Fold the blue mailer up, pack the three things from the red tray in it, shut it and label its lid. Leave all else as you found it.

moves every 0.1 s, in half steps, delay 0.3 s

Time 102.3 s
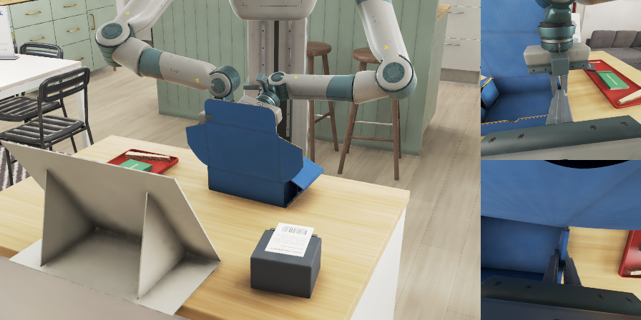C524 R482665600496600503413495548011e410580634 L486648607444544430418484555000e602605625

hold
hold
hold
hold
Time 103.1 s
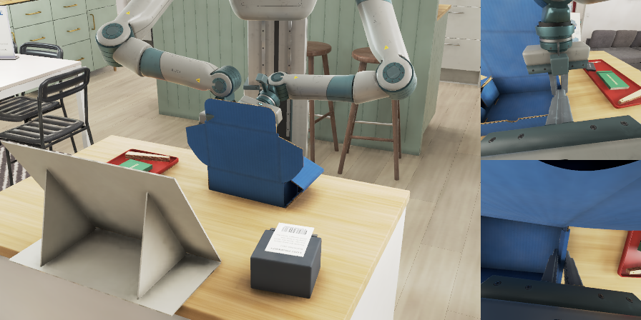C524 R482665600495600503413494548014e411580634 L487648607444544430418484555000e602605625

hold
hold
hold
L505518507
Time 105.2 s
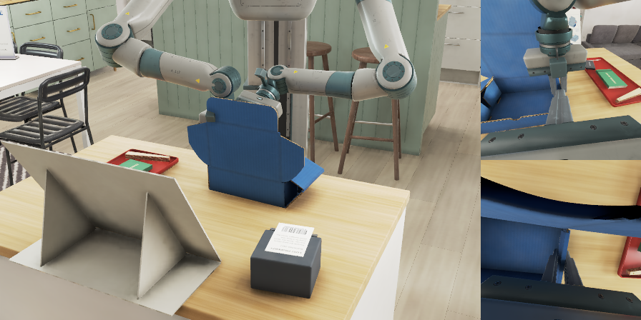C524 R482665600495600503413494548014e411580634 L487646608446549432418485555000e602603623

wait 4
R501498502
R501498504
hold
hold
hold
L535484502508504499500
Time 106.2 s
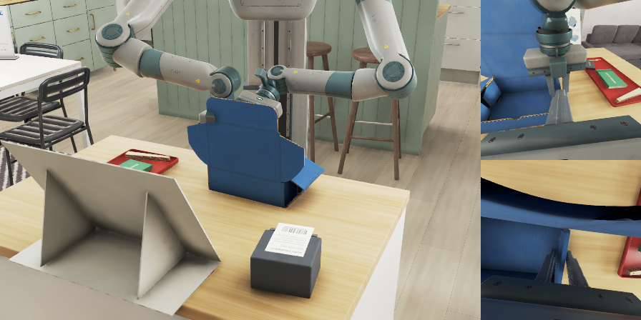C524 R482666600495600503413494548027e411580634 L487646608446549432418485555000e602603623

R501498502500500500483 L571470496519508499500e586444474
L613458483538514498500e646386451
L637456465553520499517e679332441
R503498501501500502500 L641460448562522500500e682294444
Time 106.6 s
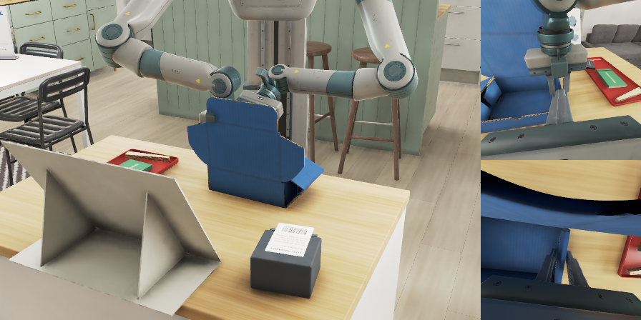C524 R482666600495600503413494548026e411580634 L489645608445550433418484555000e603603623

L634466441564522499500
L615472441559520499517
L592478444549516500500
L573482449541512501500
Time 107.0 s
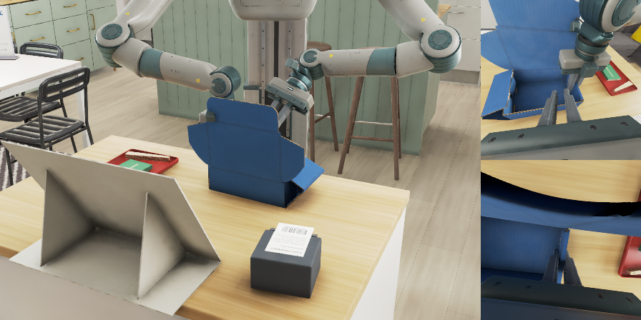C524 R482665600495600503413494548012e411580634 L512639602440568458424468557017e633574614

L561488451537510501500
L558490455534512500500
L546490459526508501500e472370455
L529490470e487426477
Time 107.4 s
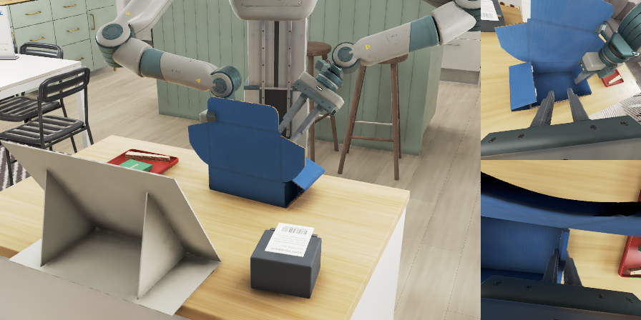C524 R482665600495600503413494548012e411580634 L524637594437575479429456554034e643555611

Le502486499
Le511526513
Le519542521
Le521554526
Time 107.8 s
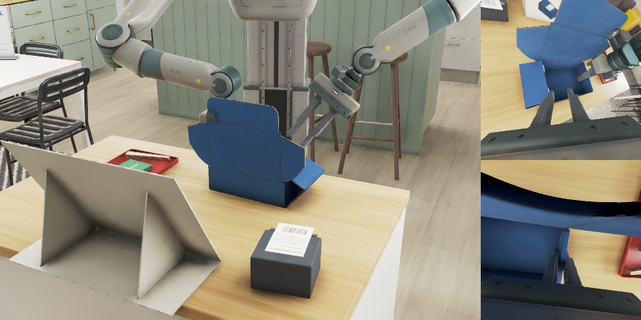C524 R482666600495600503413494548012e411580634 L531636588436576491431448551034e642535606

Le521556528
Le520560531
Le518560532
Le517562534
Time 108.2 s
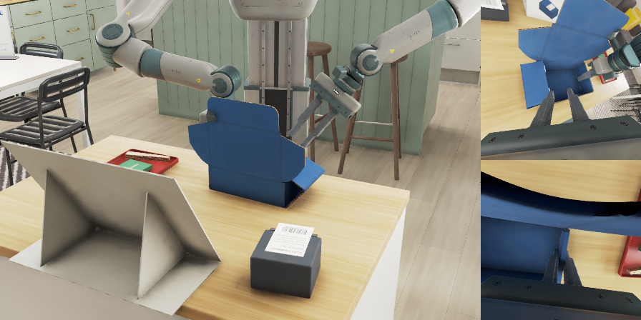C524 R482665600495600503413494548012e411580634 L531636588436577492431448550034e645540609

L501498502500500500500e515562535
Le511564534
Le509564535
Le507564536
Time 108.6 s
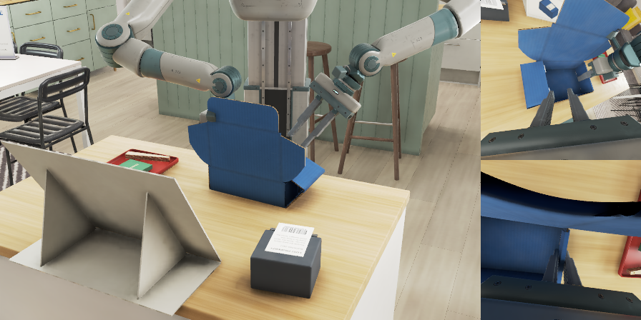C524 R482665600495600503413494548012e411580634 L531636588436577492431448550034e649550614

Le503564535
Le500562534
Le498564535
Le494564534
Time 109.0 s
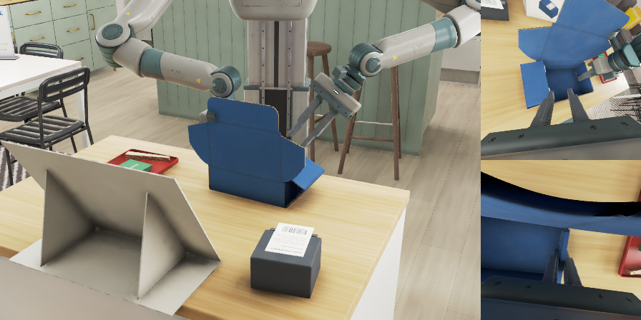C524 R482665600495600503413494548012e411580634 L531636588436577492431448550034e651559620

Le490566536
Le486568537
L504500499502500499518e484566536
L528504472516506498500e477554519
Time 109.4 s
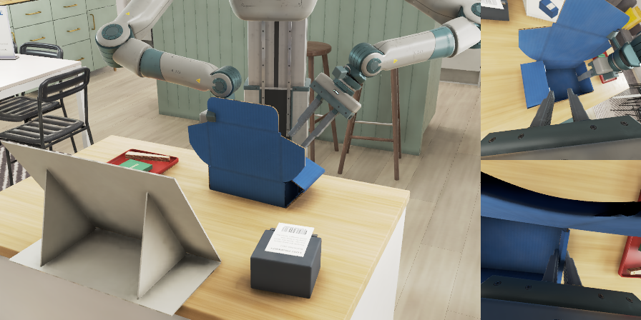C524 R482665600495600503413494548012e411580634 L531636588436577492431448550034e651569626

L558508444533512498500e465540498
L573512423547516499508e450524470
L570522420549518500500
L558528422548518501500
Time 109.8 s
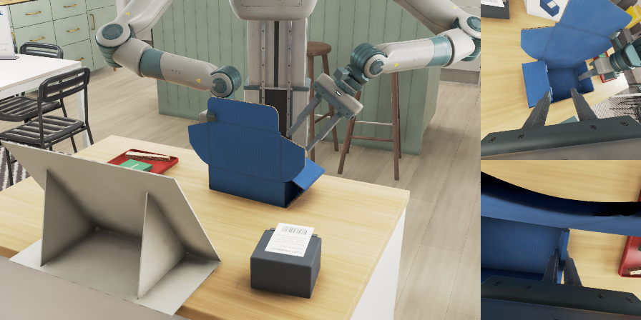C524 R482665600495600503413494548012e411580634 L535637584437578499431446548052e648580631

L547540426543516501500
L527558432532512499500
L507574446519506499500
L486576473
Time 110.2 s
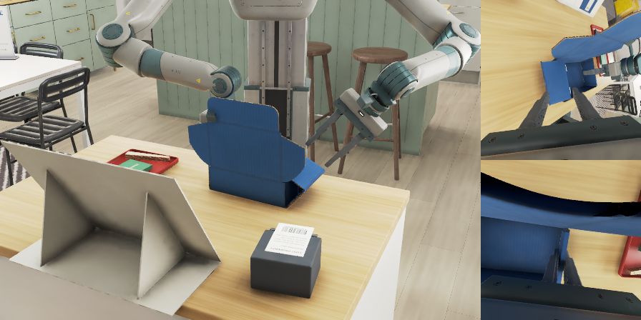C524 R482665600495600503413494548012e411580634 L545641571438574525436433539060e638582623

L468564499
L449534524499500496500
L434506536498500494505
L430488540492500484500
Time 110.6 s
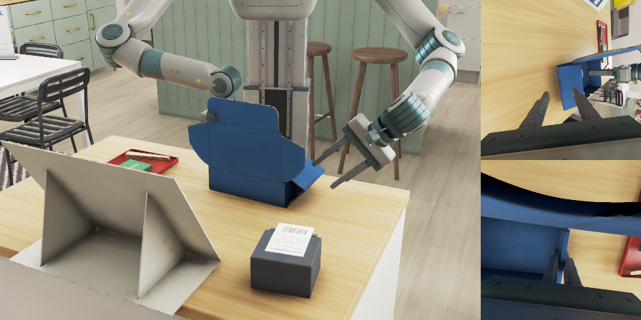C524 R482665600495600503413494548012e411580634 L545652565438571534438429534060e625586617

L430482540486500473497
L435486538479500463500
L442494533475500458493e478476470
L454506526474500454500
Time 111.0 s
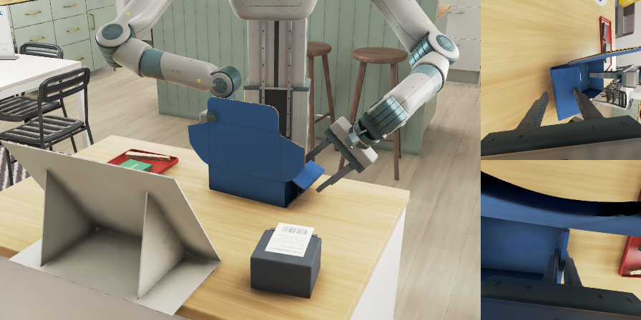C524 R482665600495600503413494548012e411580634 L535653570443576532433435536064e623587617

L468516518473500452491
L485524510473500451500
L495530504473500452494
L502538499473500452500
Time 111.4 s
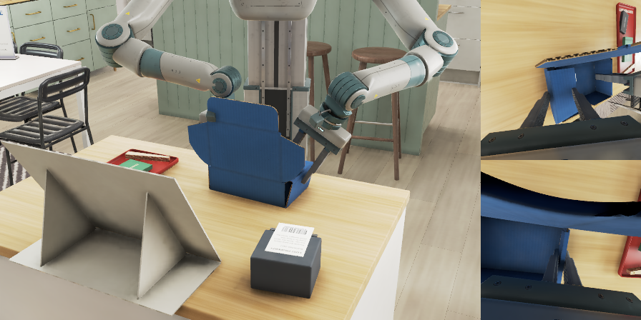C524 R482665600495600503413494548012e411580634 L528653574461589522422455543048e621584614

L504544499475500456493
L506546498479500461500
L503546501484500470500
L503542501488500481500
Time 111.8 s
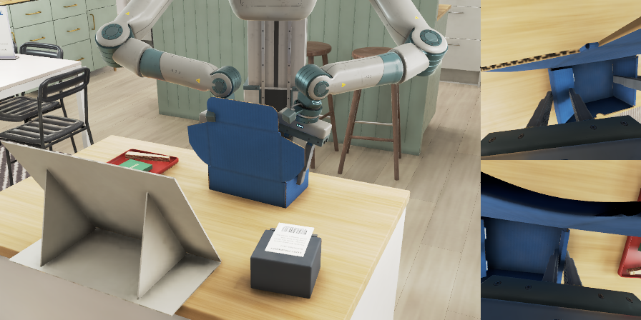C524 R482665600495600503413494548012e411580634 L527658575486599508413483547037e613582609

L504532500493500488496
L510518498495500493500
L513508499498500494490
L518498495498500494500
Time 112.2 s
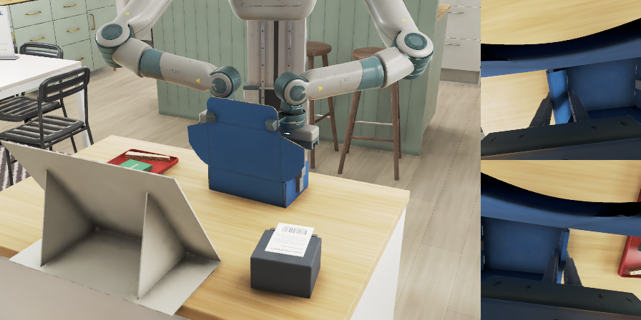C524 R482666600495600503413494548012e411580634 L527665574502600499412503548033e604584607

R503498501500500500497 L516496496498500494490
L513496495496500495490
R503498501501500502500 L506496500497500497492
L503496501499500498492
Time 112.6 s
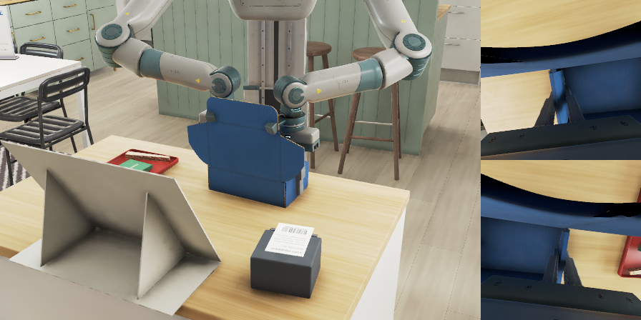C524 R482666600495600503413494548012e410580634 L530666573505600498412506548016e604584607

L501496502499500498494
L501498502499500496494
L503498501499500496495
L503500501
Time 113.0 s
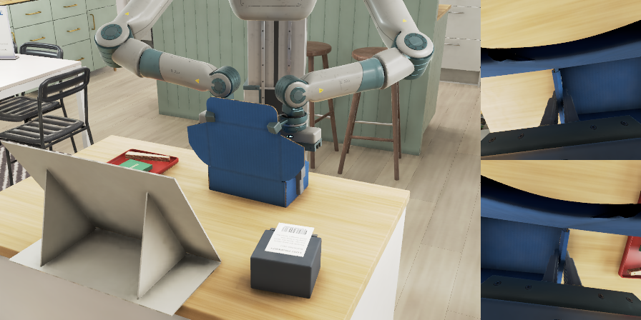C524 R482666600496600503413495548012e410580634 L530666573504600498412505548010e605584607

hold
hold
L503500501495500493500
hold
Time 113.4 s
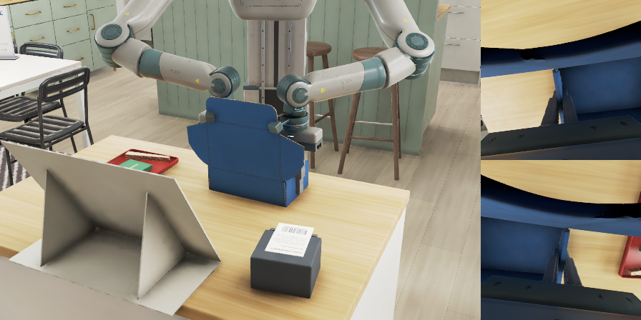C524 R482666600496600503413495548012e410580634 L530665573503600499412503548009e605584607

hold
hold
R501498502501500502510
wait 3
R499490503501500502500
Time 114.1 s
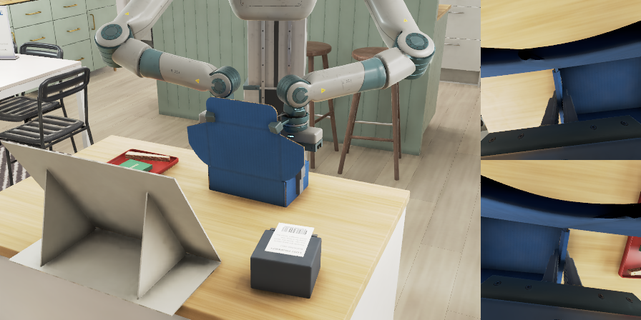C524 R482666600496600503413495548022e410580634 L530665573503600498413504548009e605584607

R499464503
R501430502
R503398501e486452475
R512382508494498502500e489446472
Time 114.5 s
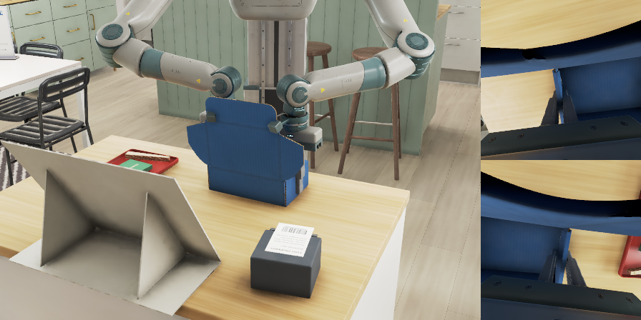C524 R482666600495600503413494548022e411580634 L530665573503600498413504548009e605584607

R537394524471490507500
R571416539442482511497
R606448541420474514500
R629472530405470515492
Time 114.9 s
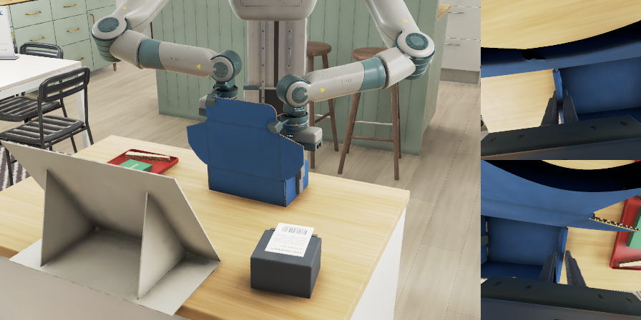C524 R483650600494600502412494548022e409572630 L530665573503600498413504548009e605584607

R643492505401468514500e663566468
R647502480399468515495e680562472
R644506456399470515500e678550479
R635506438407472514495e665536489
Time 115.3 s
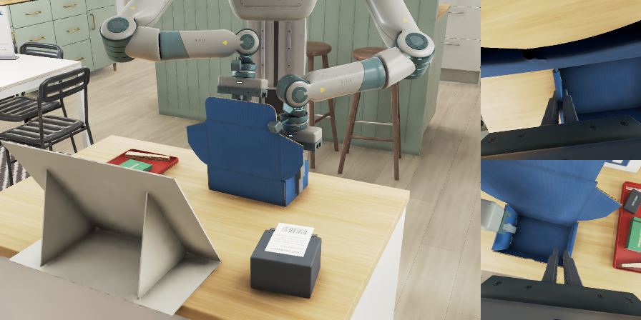C524 R495643605489594467408503538013e418576627 L530665573503600498413504548009e605584607

R622504421433480510500e633516490
R608502412e600498488
R586502412485494501500e570486486
R566504421e548484486
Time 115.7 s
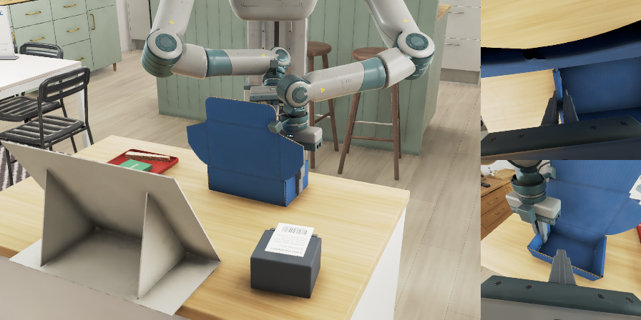C524 R520644598492558419402510517000e452586623 L530665573503600498413504548009e605584607

R537510445e527490492
R516518470
R501522487
R497526497
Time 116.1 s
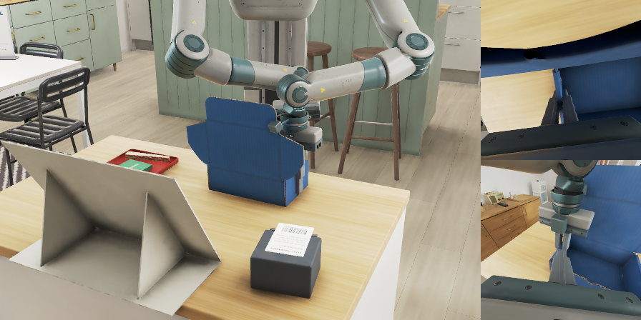C524 R534645585494548413401510512000e462585621 L530665573503600499413503548009e605584607

R495526498
R494530500
R494528502
L502496499495500491507
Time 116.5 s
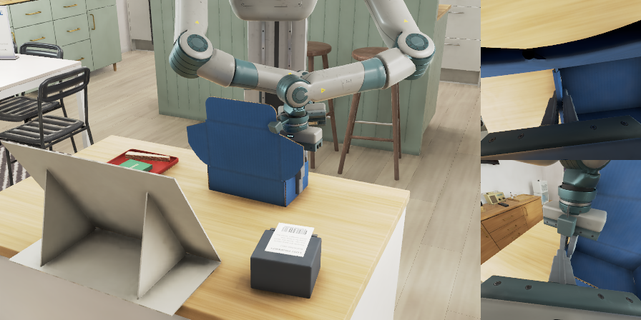C524 R536647583495548413401511512000e462586622 L530666573503600499412503548009e605585607

R494530502
R494530502 L502496499495500493510
R494530502 L500494500499500496497
L500496500499500498494
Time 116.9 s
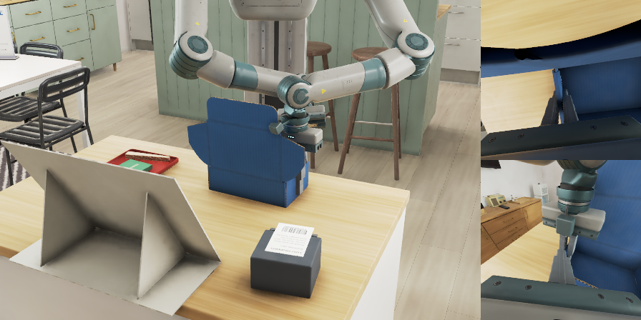C524 R535648582495546411401511512000e462587623 L530666573504600498412504548011e604584607

hold
hold
hold
L500498500500500500493
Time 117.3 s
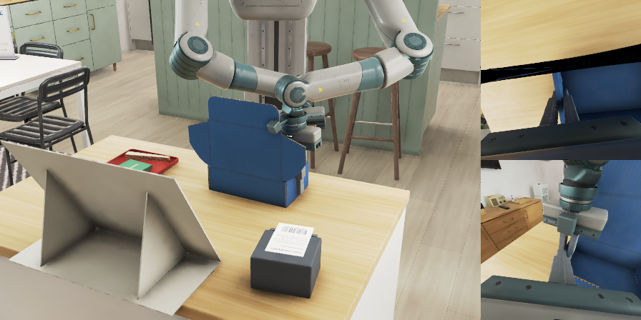C524 R535649582495546411401511511000e462587623 L530666573505600497413506548014e604584607

hold
hold
hold
hold
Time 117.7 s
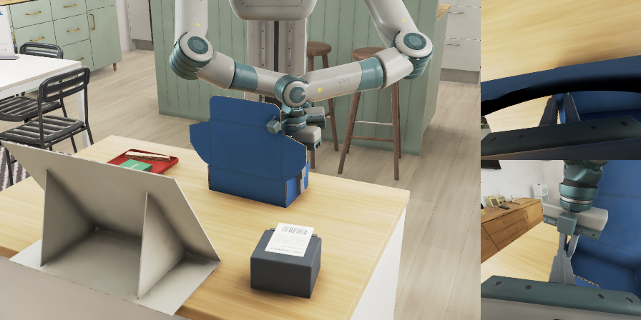C524 R535649582495545411401511511000e462587623 L530666573505600497413506548011e605584607

hold
L502498499498500494510
L502498499498500494504
hold
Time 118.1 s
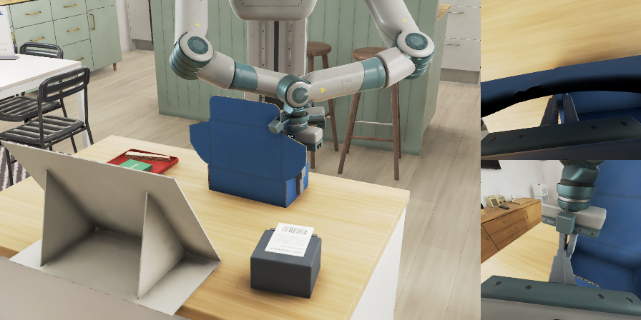C524 R535649582495545411401511512000e462587623 L530666573504600498412504548010e605584607

L498500501
hold
hold
hold
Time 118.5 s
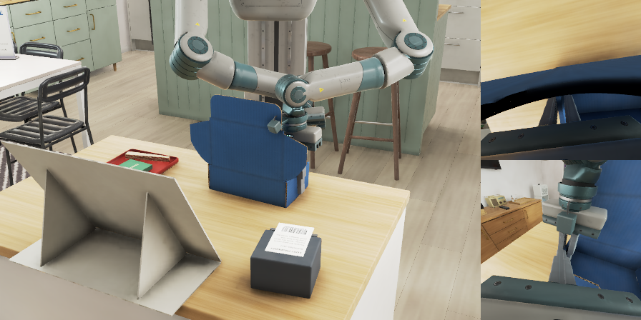C524 R535649582495545411401511511000e462587623 L531665573506600497413506548015e604584607

hold
R500510504e498492494
R497492510e496484491
R481466529512502504500e484476485
R455444549515504507500e464474484 L500498500
R414440571516506509500e436476488
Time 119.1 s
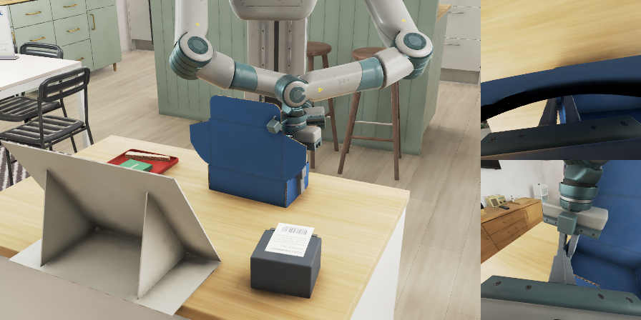C524 R535649583495546411401511511000e463586622 L530666573506600497413507548015e604584607

R378458585518508513500e411484497 L500496504497500499510
R350478585518510513500e391490507
R338494581520510514500e382492515
R337504571518510513500e375492520 L498500501500500500500
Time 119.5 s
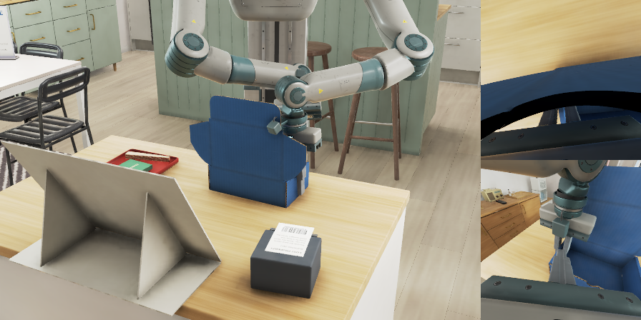C524 R528642590492553415401507514000e455583620 L531666573506600497413506548014e604584607

R340512559518510513500e376488524
R360522538515510511500e390486525
R386528520512508510500e409484524
R424526510509506507500e440488516
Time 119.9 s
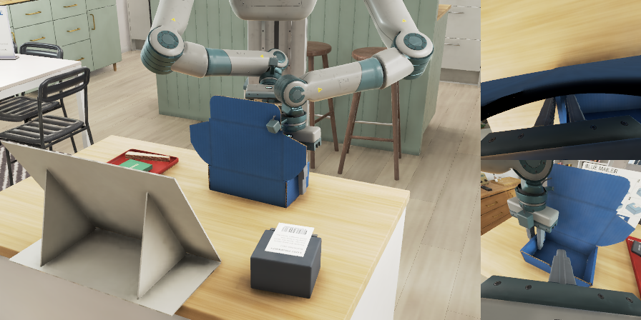C524 R504641602485560422402499518000e436582623 L530666573506600497413507548024e604584607

hold
R484506502
hold
hold
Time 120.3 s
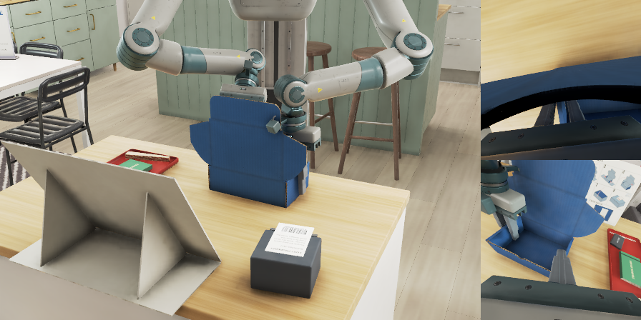C524 R487645605479564426403493521000e425580626 L530665573506600497413507548024e604584607

hold
hold
hold
R500512500498500501500
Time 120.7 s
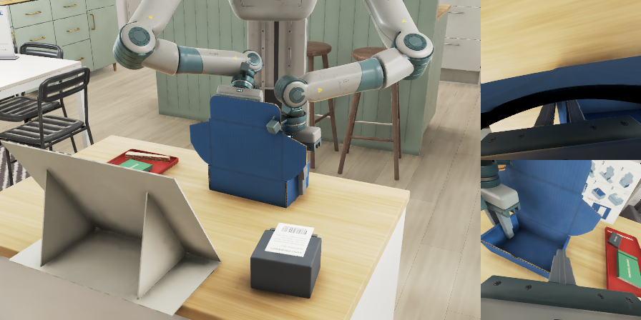C524 R486645605478565427403492522000e424580626 L530666573506600497413507548024e604584607

R500522500
R500532500
R500532500
R500528500
R498528501
R499528503
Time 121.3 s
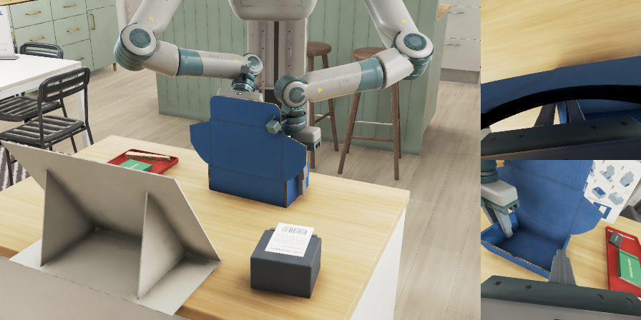C524 R486648605478564426403492522000e425582627 L530666573506600497413507548024e604584607

hold
hold
hold
hold
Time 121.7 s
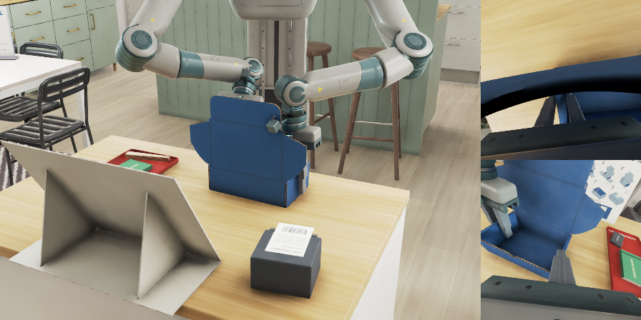C524 R487649604478562425403493522000e425583628 L531665573506600497413507548024e604584607

R494506507e496490495 L498476501
R491488510 L498452501
R477462517508500499500 L500418500e511460479
R456436530509502496500 L503394501
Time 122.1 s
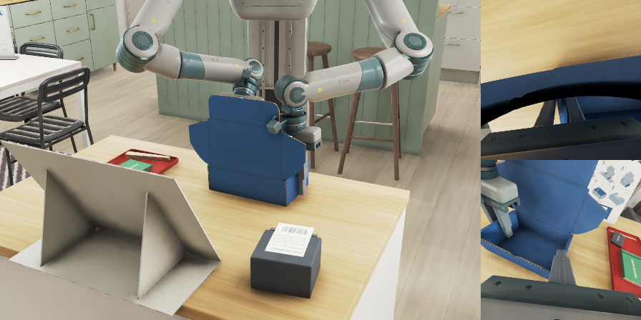C524 R487649604478562425403493522000e425583627 L531666573506600497413507548024e604584607

R417428540524510489500e391436518 L513388506
R379440548538516481500e339410544 L523398509503500501500
R351460546550522474500e299384574 L544420509503500503500
R335474539556526472530e287368605 L562438504
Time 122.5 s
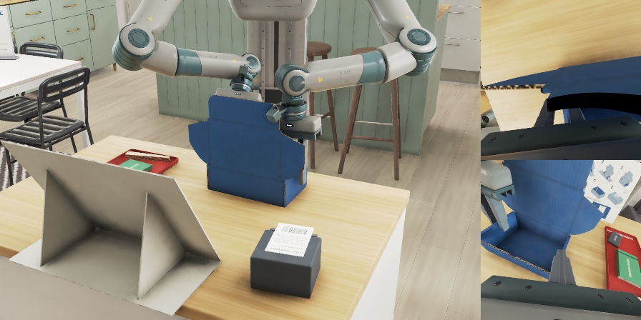C524 R482644606478565428403492522000e418578627 L531654572506600496413507548024e607578603

R330486531559526469500e298358633 L576456503504500505500
R329492524559526469540e318358651 L584466502503500503503
R330498514559526469534e350368651 L591476502504500505500
R332504504558528467539e388392639 L591482502503500503506
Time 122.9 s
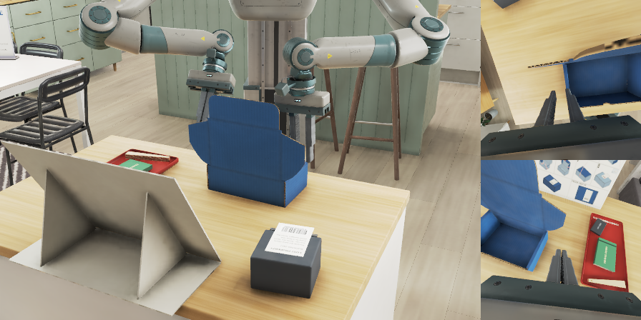C524 R460638613480584450405497532030e387559641 L537641573505600497412505548024e616572604

R343512493554526469500e425422608 L589490503501500504500
R361520482547524471505e455452573 L582494501501500504504
R387528479531516480500e480478538 L571498501
R415532479517510489500 L556498500
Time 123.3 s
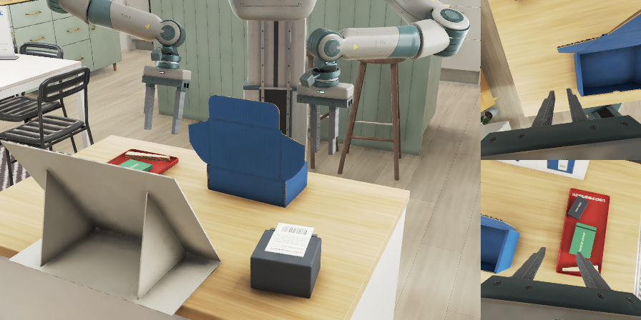C524 R433639615490598482410499544097e366541663 L551637573502600499412502548030e629569608

R448526488 L535500502501500502500
L520500503
hold
hold
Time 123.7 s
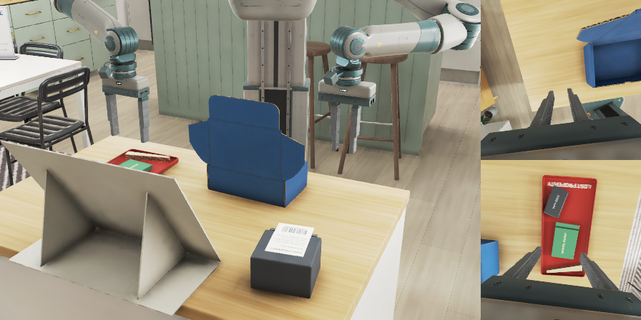C524 R415643611500600499415500552099e363538669 L561637573501600500412501548034e638566612

hold
hold
R503530501
R502564499500498500500
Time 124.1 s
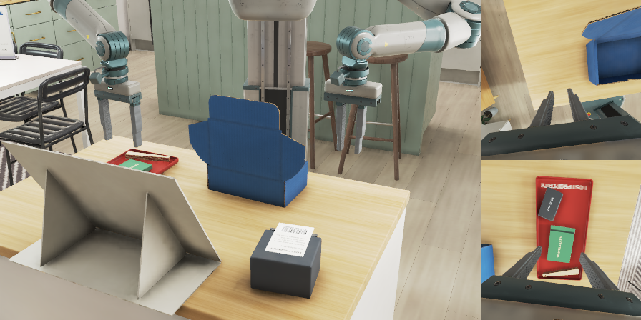C524 R413645611500600500415500552099e363538669 L563637573500600500412500548034e639566613

R502600499 L501498502
R502614499
R503598501
R503572501
R501542502e513522484
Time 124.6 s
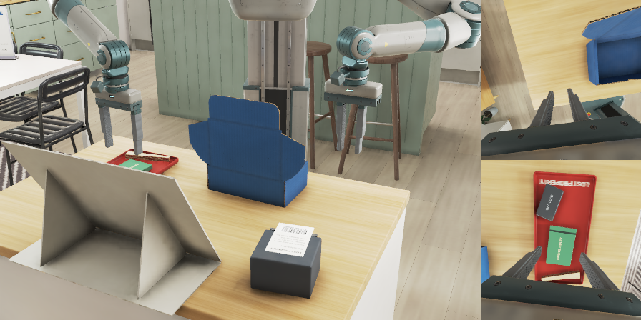C524 R413652611500600500414500552099e365542667 L563637573500600500412500548034e638566613

R503524501e510510486
R501512502
R501506502500500500480
hold
